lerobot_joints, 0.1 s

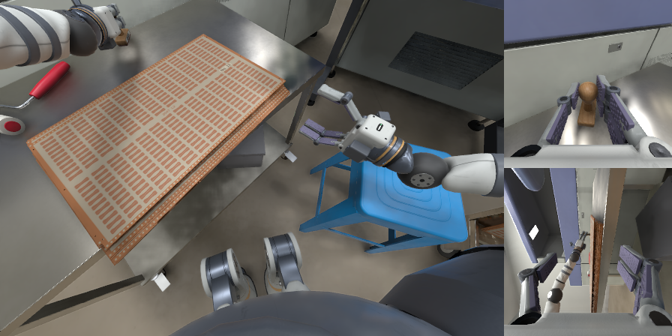R joints 142 97 23 135 73 -37 67, 395 -217 615, 81 59 0, 0 0 -100, 100. L joints 134 11 34 41 15 16 130, 836 212 643, 95 -1 -31, -1 -100 0, 28. Torso joints 185. Camera 181 -16 909, 38 -10 -92, -27 -96 0
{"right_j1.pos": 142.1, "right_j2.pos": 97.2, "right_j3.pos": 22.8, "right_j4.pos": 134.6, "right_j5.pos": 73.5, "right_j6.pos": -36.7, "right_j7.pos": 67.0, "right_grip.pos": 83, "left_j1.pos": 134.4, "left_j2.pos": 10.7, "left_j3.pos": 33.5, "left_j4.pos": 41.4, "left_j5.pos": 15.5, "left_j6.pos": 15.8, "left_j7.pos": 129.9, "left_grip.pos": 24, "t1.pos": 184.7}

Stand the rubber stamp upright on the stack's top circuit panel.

{"right_j1.pos": 142.1, "right_j2.pos": 97.2, "right_j3.pos": 22.8, "right_j4.pos": 134.6, "right_j5.pos": 73.5, "right_j6.pos": -36.7, "right_j7.pos": 67.0, "right_grip.pos": 83, "left_j1.pos": 137.1, "left_j2.pos": 10.9, "left_j3.pos": 32.0, "left_j4.pos": 43.4, "left_j5.pos": 18.2, "left_j6.pos": 15.7, "left_j7.pos": 128.8, "left_grip.pos": 16, "t1.pos": 184.7}
